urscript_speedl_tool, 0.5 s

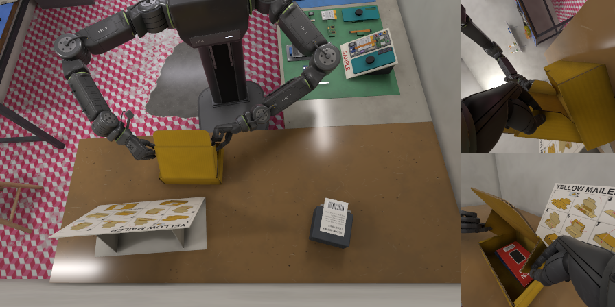R -370 961 416, 54 81 23, 39 0 -92, 0, tips 12 33 104, 15 42 105, 5 36 57, -9 34 51, -18 34 46. L -157 967 416, -44 26 -86, 90 15 -41, 0, tips 13 -35 102, 14 -44 103, 5 -38 53, -9 -35 47, -18 -35 42. Base. Camera 1089, -10 92 38, 99 11 0

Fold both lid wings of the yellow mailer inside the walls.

speedl(in_tool([-0.002, -0.003, 0.002, 0.00, 0.00, 0.00]), a=5) # right
rq_move(254) # right
set_thumb([0.000, 0.000, 0.000]) # right
set_index([0.002, 0.002, -0.001]) # right
set_middle([0.000, 0.000, 0.000]) # right
set_ring([0.000, 0.000, 0.000]) # right
set_little([0.000, 0.000, 0.000]) # right
speedl(in_tool([0.005, 0.002, -0.001, 0.03, -0.02, 0.06]), a=5) # left
rq_move(255) # left
set_thumb([0.000, 0.000, 0.000]) # left
set_index([0.000, 0.000, 0.000]) # left
set_middle([0.000, 0.000, 0.000]) # left
set_ring([0.000, 0.000, 0.000]) # left
set_little([0.000, 0.000, 0.000]) # left
set_base([0.000, 0.000, 0.000])
